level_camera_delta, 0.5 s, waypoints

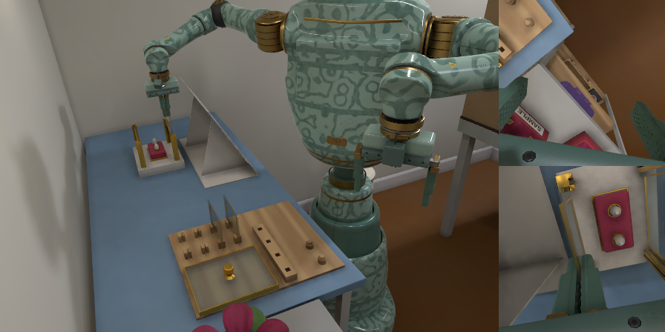R -330 501 1306, 0 100 0, -94 0 -34, 2. L 240 410 600, 0 100 0, 88 0 -48, 110. Base. Camera 685, -3 49 87, 100 6 0

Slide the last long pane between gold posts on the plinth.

R501571499500500500498 L500500500 B500500500
